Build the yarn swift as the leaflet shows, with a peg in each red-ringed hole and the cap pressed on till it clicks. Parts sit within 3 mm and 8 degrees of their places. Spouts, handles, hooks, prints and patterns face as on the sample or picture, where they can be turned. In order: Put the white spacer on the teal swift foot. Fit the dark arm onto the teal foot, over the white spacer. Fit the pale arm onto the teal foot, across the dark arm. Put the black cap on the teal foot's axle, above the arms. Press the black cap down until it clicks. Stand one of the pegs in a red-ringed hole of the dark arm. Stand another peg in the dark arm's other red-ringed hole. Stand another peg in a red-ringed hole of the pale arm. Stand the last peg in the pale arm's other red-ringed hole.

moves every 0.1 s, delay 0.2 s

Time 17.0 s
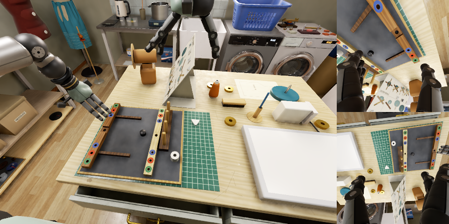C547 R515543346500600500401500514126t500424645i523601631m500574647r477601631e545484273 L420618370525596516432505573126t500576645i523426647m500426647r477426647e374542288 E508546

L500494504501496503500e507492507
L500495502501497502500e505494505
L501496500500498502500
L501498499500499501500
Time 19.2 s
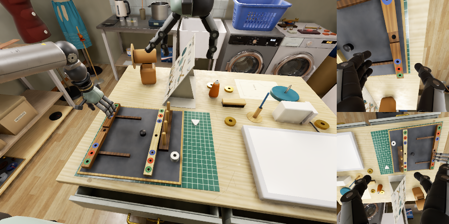C547 R515543346500600500401500514097t500440645i523601631m500555647r477601631e545484272 L419634376506600506405504532097t500560646i523445647m500445647r477445647e387540303 E508546

Rt500508500m500489500 L500518503496487504500t500492499i500511500m500511500r500511500e522507517
Rt500509500m500489500 L501510501498493502500t500491499i500511500m500511500r500511500
Rt500509500m500495500 Lt500490500i500512500m500512500r500512500
Rt500509500m500495500 L501499498500500500500t500490500i500505500m500505500r500505500
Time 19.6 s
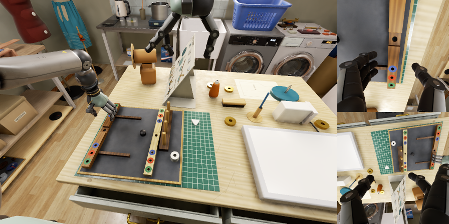C547 R515543346500600500401500514077t500447645i523601631m500542646r477601631e545484272 L419643378500600500401500511077t500553645i523458647m500458647r477458647e396544310 E508546

Rt500509500 L500498498t500490500i500505500m500505500r500505500
Rt500509499 Lt500490500i500503500m500503500r500503500
Rt500501500m500494500 Lt500490500
Rt500511499i500499500m500479496r500499500 Lt500497499i500503499m500503499r500503499
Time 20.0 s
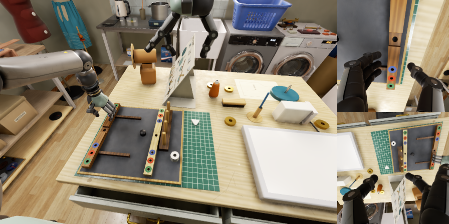C547 R515542346500600500401500514061t500457645i523601631m500536646r477601631e545484272 L419643378500600500401500510058t500542645i523466647m500466647r477466647e397545311 E508546

R503500498t500502500i500502498m500501500r500502498 L501499499t500487497i500508498m500508498r500508498
R503500496t500503500i500504497m500506501r500504497 L501499499t500498500i500501500m500501500r500501500
Ri500503498r500503498 Lt500496500i500501500m500501500r500501500
Ri500503497r500503497 Lt500501501i500497501m500497501r500497501
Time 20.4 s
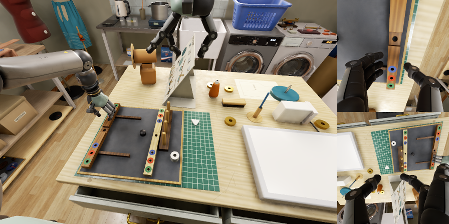C547 R516543346500600500401500514047t500463645i523599633m500528646r477599633e545484272 L419643378500600500401500511043t500532644i523472646m500472646r477472646e397545311 E508546

hold
Ri500502498r500502498
hold
Li500499500m500499500r500499500
hold
